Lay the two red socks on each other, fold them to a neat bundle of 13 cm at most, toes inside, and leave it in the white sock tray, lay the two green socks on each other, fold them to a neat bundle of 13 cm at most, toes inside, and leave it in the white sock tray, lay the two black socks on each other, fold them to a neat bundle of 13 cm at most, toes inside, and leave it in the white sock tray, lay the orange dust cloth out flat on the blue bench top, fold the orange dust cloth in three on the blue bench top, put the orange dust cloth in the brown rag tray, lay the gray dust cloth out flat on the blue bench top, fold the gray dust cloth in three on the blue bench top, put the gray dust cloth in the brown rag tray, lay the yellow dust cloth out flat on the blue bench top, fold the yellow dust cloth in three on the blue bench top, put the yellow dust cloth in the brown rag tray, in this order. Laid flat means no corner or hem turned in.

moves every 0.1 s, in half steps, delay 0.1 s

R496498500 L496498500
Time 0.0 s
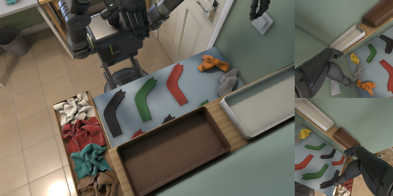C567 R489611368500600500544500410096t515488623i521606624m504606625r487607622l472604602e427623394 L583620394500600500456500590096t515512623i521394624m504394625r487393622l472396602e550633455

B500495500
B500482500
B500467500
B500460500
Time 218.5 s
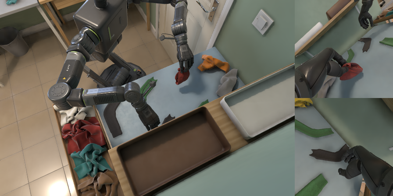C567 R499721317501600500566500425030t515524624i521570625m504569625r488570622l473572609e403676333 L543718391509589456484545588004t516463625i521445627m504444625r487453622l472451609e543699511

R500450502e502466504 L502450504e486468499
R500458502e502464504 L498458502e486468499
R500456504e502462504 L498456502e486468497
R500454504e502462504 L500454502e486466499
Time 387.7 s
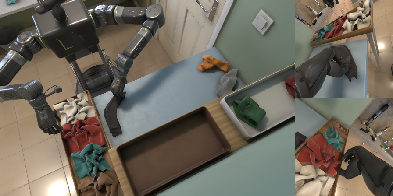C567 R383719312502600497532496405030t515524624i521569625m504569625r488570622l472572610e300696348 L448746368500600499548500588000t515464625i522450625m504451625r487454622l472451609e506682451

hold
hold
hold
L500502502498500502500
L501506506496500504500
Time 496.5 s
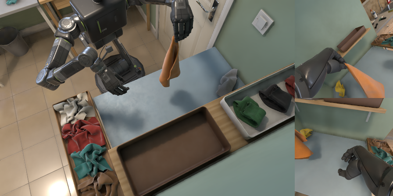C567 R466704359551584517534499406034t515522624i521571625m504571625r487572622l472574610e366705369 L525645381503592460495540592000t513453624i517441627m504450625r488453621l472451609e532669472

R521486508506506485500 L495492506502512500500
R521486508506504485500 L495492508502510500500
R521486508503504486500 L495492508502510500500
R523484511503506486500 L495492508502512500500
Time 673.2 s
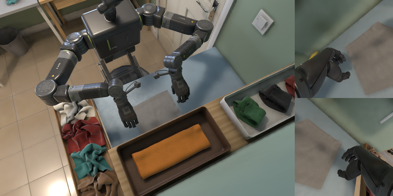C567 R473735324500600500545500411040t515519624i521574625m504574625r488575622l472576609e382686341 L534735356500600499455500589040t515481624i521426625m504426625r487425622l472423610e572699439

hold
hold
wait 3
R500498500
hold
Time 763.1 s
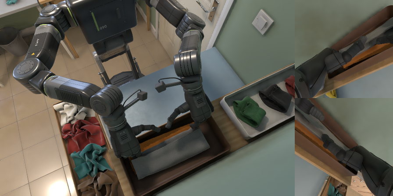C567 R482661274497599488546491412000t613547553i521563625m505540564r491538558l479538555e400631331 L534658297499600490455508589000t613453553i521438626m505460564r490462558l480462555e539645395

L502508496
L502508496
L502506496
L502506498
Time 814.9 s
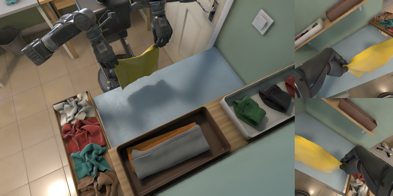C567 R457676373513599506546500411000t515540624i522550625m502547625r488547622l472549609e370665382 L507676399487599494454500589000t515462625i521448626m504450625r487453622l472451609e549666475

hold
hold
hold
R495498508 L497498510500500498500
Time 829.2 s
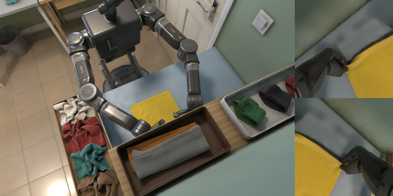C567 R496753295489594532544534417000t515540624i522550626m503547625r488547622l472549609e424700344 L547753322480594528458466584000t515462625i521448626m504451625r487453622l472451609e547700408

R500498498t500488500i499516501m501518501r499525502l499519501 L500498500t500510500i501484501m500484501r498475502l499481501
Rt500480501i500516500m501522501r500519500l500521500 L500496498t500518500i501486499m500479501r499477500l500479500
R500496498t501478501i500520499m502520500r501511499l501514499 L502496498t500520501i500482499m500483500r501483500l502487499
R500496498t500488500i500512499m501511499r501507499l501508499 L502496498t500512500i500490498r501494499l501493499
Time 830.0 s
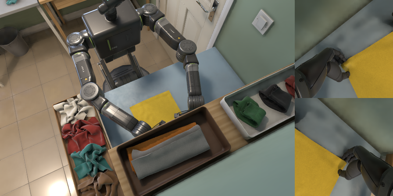C567 R497753294489594532544534417037t515521625i521573626m504573626r488573622l472575610e427699345 L549753320480594528458466585037t515479624i521428626m504427625r487428622l472425609e545700407

R498496498498500500500 L500496500498500498500
R500496498 L500496500
R500496498498500498500 L500496500498500500500
R498496498 L502496500498500500500
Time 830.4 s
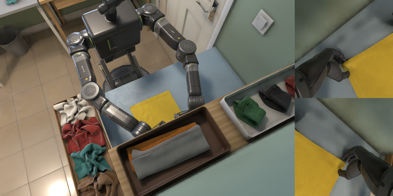C567 R497752293490594531544533417036t515521625i521572625m504572625r488573622l472575610e427699345 L549752319481594527458468585037t515479624i521428626m504427625r487428622l472425609e545700407

R498496498498500500500 L502496500
R498496498496500500500 L502494500498500498500
R498494498 L502494500496500498500
R498494498498500498500 L502494500
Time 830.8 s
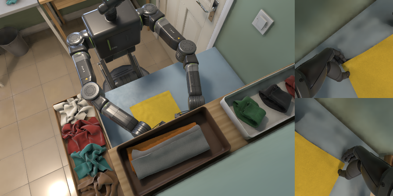C567 R497752292490595530545531416036t515521625i521572625m504572625r488573622l472575610e427699345 L549752319481595526458469585037t515479624i521428626m504427625r487428622l472425609e545700407

R498492500498500498500 L502492500496500500500
R498490500496500498500 L502490500496500498500
R496486498494500497500 L504486502494500497500
R496486498494500497500 L504486502494500497500
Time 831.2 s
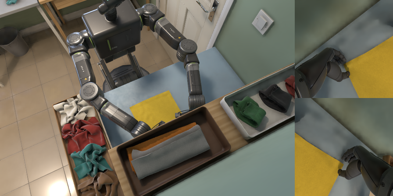C567 R497751291491596528545528415036t515521625i521572625m504572625r488573622l472575610e426699345 L550751318483596523458472586037t515479624i521428626m504427625r487428622l472425609e547699408

R496486498494500497500 L504486504
R498486500496500498500 L502488502496500498500
R496488500496500498500 L502488502496500498500e504490502
R496490500
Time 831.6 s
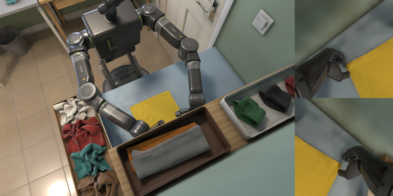C567 R497749290493597525546525415036t515521625i521572625m504572625r488573622l472575610e424698344 L551749318484597520457475587037t515479624i521428626m504427625r487428622l472425609e548699409

L502494504
hold
hold
hold
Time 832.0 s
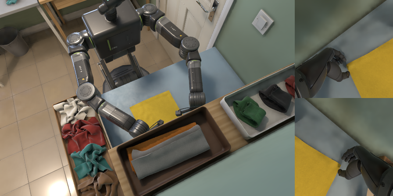C567 R497748289493597524546525414036t515521625i521572625m504572625r488573622l472575610e423698344 L552748318484597520457475587037t515479624i521428626m504427625r487428622l472425609e549698410

L498496502
hold
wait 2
R495490506496502500500t500498500i500502500m500502500r500503500l500502500 L499490506496500498500t500502500i500498500m500498501r500497500l500498500
R493480509492502501500t500496500i500505500m500505500r500505500l500505500 L497482512495500493500t500504500i500496500m500496501r500495500l500496500
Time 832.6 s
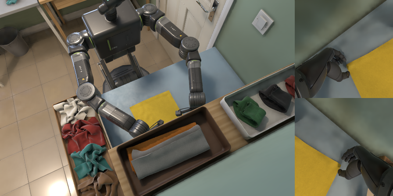C567 R497748289493597524546525415036t515521625i521572625m504572625r488573622l472575610e423698344 L552748318484597520457475587037t515479624i521428626m504427625r487428622l472425609e549698409

R486470517490500501500 L496470520495498491500m500496500
R482466522488500501500 L491466525495498489500
R479466528488500499500 L491466531493500489500
R479470530488500499500 L488470535491500491500
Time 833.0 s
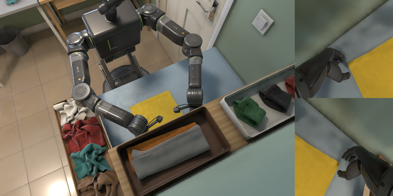C567 R494743292493598517545518412045t515517625i521577625m504577625r487577622l472579610e414694341 L551743322490598515455482587044t515483624i521424626m504423625r487423622l472421609e555694416

R476476534490500497500 L488476539493500493500
R474480537492500497500 L486480541492500495500
R469482543492500497500 L481484546492500497500
R469484549492500497500 L478484552492500497500
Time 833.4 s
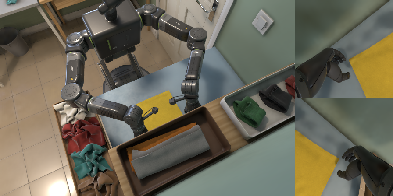C567 R490739299495599510545511411045t515517625i521577625m504577625r487578622l472580610e404692340 L549739329495599510454489588044t515483624i521424626m504423625r487423622l472421609e562693424

R466484555492500495500 L475484560492500497500e531490548
R463486560494500495500 L473486563494500497500e527488545
R461486564494500497500 L470488569494500497500
R461490568494500497500 L468490573494500497500
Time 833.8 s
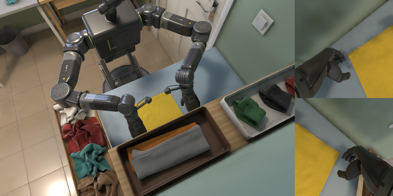C567 R484736308498600505545505411045t515517625i521577625m504577625r487578622l472580610e395691340 L545736339497600505454495589044t515483624i521424626m504423625r487423622l472421609e567691431

R461492568496500498500 L468492573494500497500
R463494564496500498500 L469494567496502498500
R468496551 L474496556
R478498538498498500500 L479498542500500498500
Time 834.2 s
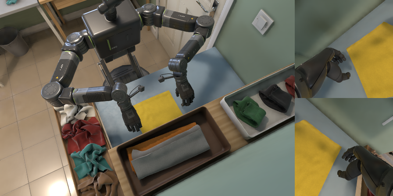C567 R477735321500600501545501411045t515517625i521577625m504577625r487578622l472580610e386690341 L539735352499600500454500589044t515483624i521424626m504423625r487423622l472421609e572691441

R487498523 L489498523
R495498510500500500500 L495498510500500500500
Le500492502
hold
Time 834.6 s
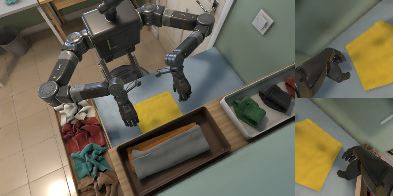C567 R474735326500600500546500411045t515517625i521577625m504577625r487578622l472580610e383690341 L536735358500600500454500589044t515483624i521424626m504423625r487423622l472421609e573691443

hold
hold
hold
L500496500
L500496498
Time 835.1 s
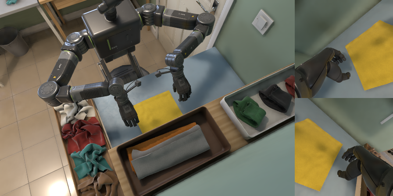C567 R474735326500600500545500411045t515517625i521577625m504577625r487578622l472580610e383690341 L536735358500600500454500589044t515483624i521424626m504423625r487423622l472421609e573691444

hold
hold
hold
R499506514498500500500 L491506511498500500500
R497514530 L482514520
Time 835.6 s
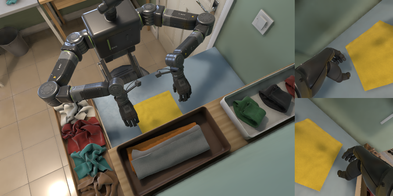C567 R474735326500600500545500411045t515517625i521577625m504577625r487578622l472580610e383690341 L536735357500600500454500589044t515483624i521424626m504423625r487423622l472421609e573690443

R495524546496500498500 L471524529496500498500
R494528554494500497500 L464528532494500497500
R492532555496500498500 L464532534
R494530554496500498500 L466530533496502498500
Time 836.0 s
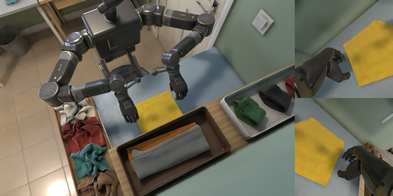C567 R473740334501600497545497411045t515517625i521577625m504577625r487578622l472580610e383693341 L530740363501600497455503589044t515483624i521424626m504423625r487423622l472421609e573694444

R495528548496502498500 L471530529496502498500
R496528542 L473526525
R496526534498500500500e512508497 L480526520498500500500
R497524526 L482524516
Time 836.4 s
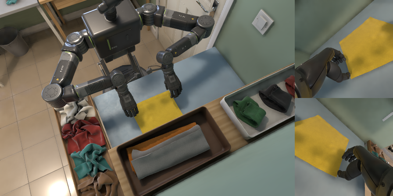C567 R472745342503600495545494411045t515517625i521577625m504577625r487578622l472580610e385695341 L526745367502600495455506589044t515483624i521424626m504423625r487423622l472421609e573696444

R498520518498500500500 L489522511498500498500e498506496
R497518510 L493518507
R497518506 L496516504
R498518502 L498518502
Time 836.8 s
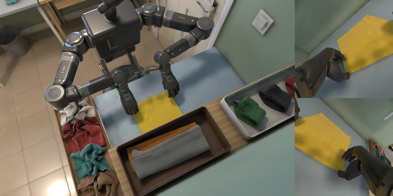C567 R472750346503600494545493411045t515517625i521577625m504577625r487578622l472580610e386697340 L523750370503600494455507589044t515483624i521424626m504423625r487423622l472421609e573699444

R500516502 L498516500
R500514500 L500514500
R500512502 L500512502
R498508502 L500510502
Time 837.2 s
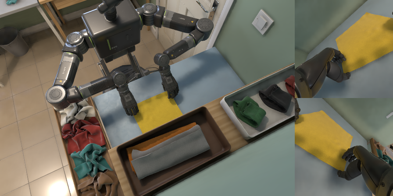C567 R472754346503600494545493411045t515517625i521577625m504577625r487578622l472580610e387699340 L523754370503600494455507589044t515483624i521424626m504423625r487423622l472421609e573700443

R498506502 L498506502
L498502502
hold
R500502500
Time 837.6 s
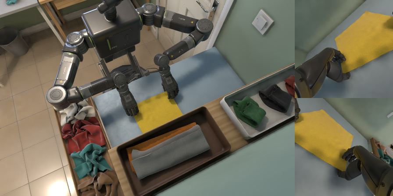C567 R472755346503600494545493411045t515517625i521577625m504577625r487578622l472580610e387700340 L523755370503600494455507589044t514483624i521424626m504423625r487423622l472421609e573701444

Rt501499500 Lt501501500
hold
R498502502
R498502500t501505500i500495500m500495500r500495500l500497500 L500502500t501495500i500506500m500505500r500506500l500506500
R500502498 L500502498
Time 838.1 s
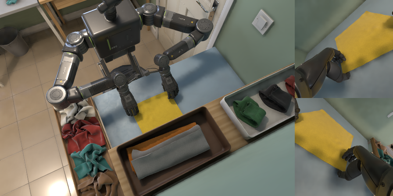C567 R472755346503600494545493411045t515517624i521576625m504576625r488577622l472579610e387700340 L523755370503600494455507589044t514483624i521425626m504424625r487424622l472422609e573701444

Ri500495500m500495500r500494500l500496500 L502502496i500506499m500505500r500506500l500506500
R500502496t500505500i500495500m500495500r500494500l500496500 L502502496t500495500i500507499m500505500r500506500l500506500
R500502496498500500500t500505500i500495500m500495500r500494500 L502502496i500506500m500505500r500506500l500505500
R503502494i500495500m500495500r500494500l500496500 L502502496498500500500t500495500m500505500r500506500l500505500
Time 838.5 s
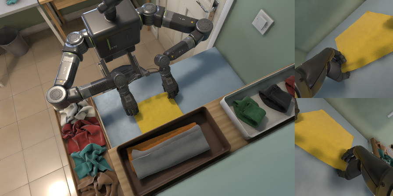C567 R472755346503600494545493411036t515519625i521571626m504571625r488570622l472575610e387700340 L523755369503600494455507589034t515480624i521432625m504430625r487431622l472429609e573701443

R503502494t500506500i500494500m500495500r500494500l500495500 L503502494t500495500i500504500m500505500r500506500l501505500
R501502494i500494500m500495500r500494500 L503502494t500494500i500506500m500505500r500506500l501505500
R501502494498500498500t500507500i500494500m500495500r500494500l501495500 L503502494t500494500m500505500r500506500l500505500
R500502496t500507500i500494500m500495500r500494500l501494500 L502502496498500498500t500493500i500505500m500505500r500506500l500504500
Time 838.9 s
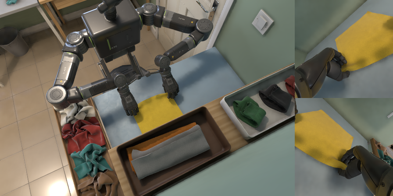C567 R473755344503600493545493411026t515523625i521564626m504564625r488562622l472569610e387700340 L524755368503600493455507589025t515477625i521438626m504436625r487439622l473436609e573701443

R500502496t500507500i500494500m500495500r500494500l500494500 L500500496t500493500i500506500m500505500r500506500l500504500
R500502496498500500500t500507500i500494500m500495500r500494500l500494500 L500500496t500493500i500506500m500505500r500506500l500504500
R500502496t500508500i500493500m500495500r500494500l500494500 L502502496498500500500t500493500i500506500m500505500r500506499l500504500
R500502496496500500500t500508499i500493499m500495500r500494499l500494500 L502500498t500493499i500507499m500505500r500506499l500504500
